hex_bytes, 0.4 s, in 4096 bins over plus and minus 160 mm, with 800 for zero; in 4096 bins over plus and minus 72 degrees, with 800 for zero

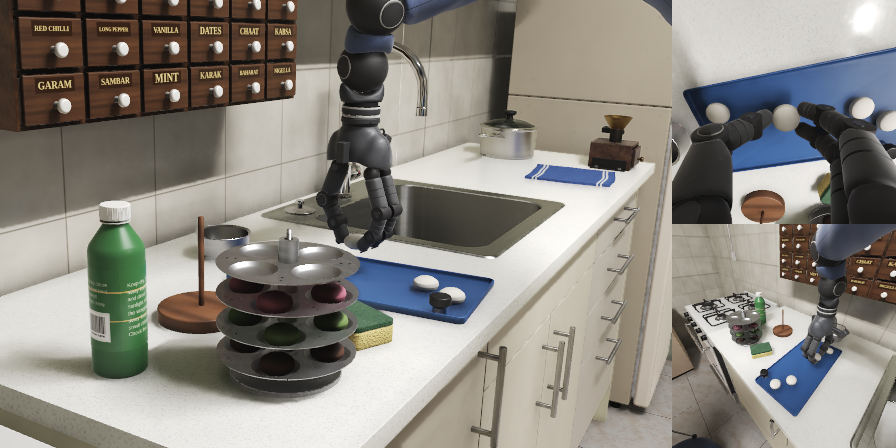R 43 329 1199, 0 100 0, 79 0 -62, 30, tips 0 -26 176, 15 26 178, -15 27 178. Camera 1307, 1 25 97, 100 -4 0

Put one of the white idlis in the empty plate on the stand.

43A9785CA800800801E66800800800800800800800800800
